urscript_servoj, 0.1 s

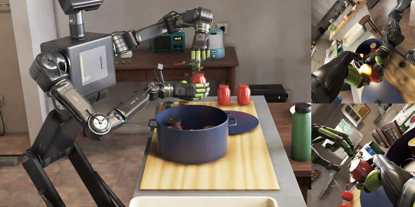R joints 46 -2 -71 94 -17 -42 145, 467 268 1026, 14 99 -8, 99 -15 0, 52, tips 15 13 124, 20 80 125, 4 81 125, -13 83 121, -28 84 109. L joints 117 64 -100 97 124 -72 -34, 460 256 1110, 0 0 -100, -40 92 0, 48, tips 15 -15 125, 24 -77 126, 7 -78 126, -10 -40 64, -21 -39 58. Torso joints 410. Base. Camera 1488 -1437 1634, -56 76 -33, 81 58 -5
servoj([0.7993, -0.0365, -1.2336, 1.6387, -0.3054, -0.7248, 2.5262]) # right
rq_move(116) # right
set_thumb([0.015, 0.013, 0.124]) # right
set_index([0.020, 0.080, 0.125]) # right
set_middle([0.004, 0.081, 0.125]) # right
set_ring([-0.013, 0.083, 0.121]) # right
set_little([-0.028, 0.084, 0.109]) # right
servoj([2.0402, 1.1195, -1.7388, 1.6913, 2.1590, -1.2547, -0.5923]) # left
rq_move(128) # left
set_thumb([0.015, -0.015, 0.125]) # left
set_index([0.024, -0.077, 0.126]) # left
set_middle([0.007, -0.078, 0.126]) # left
set_ring([-0.010, -0.040, 0.064]) # left
set_little([-0.021, -0.039, 0.058]) # left
set_torso([0.410])
set_base([0.000, 0.000, 0.0000])

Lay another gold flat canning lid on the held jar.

servoj([0.8018, -0.0350, -1.2340, 1.6422, -0.3012, -0.7274, 2.5242]) # right
rq_move(156) # right
set_thumb([0.016, 0.050, 0.114]) # right
set_index([0.021, 0.060, 0.122]) # right
set_middle([0.004, 0.071, 0.123]) # right
set_ring([-0.012, 0.077, 0.121]) # right
set_little([-0.027, 0.081, 0.109]) # right
servoj([2.0359, 1.1250, -1.7378, 1.6996, 2.1550, -1.2439, -0.5929]) # left
rq_move(135) # left
set_thumb([0.015, -0.016, 0.124]) # left
set_middle([0.007, -0.077, 0.126]) # left
set_ring([-0.010, -0.040, 0.065]) # left
set_base([0.000, 0.000, -0.0002])
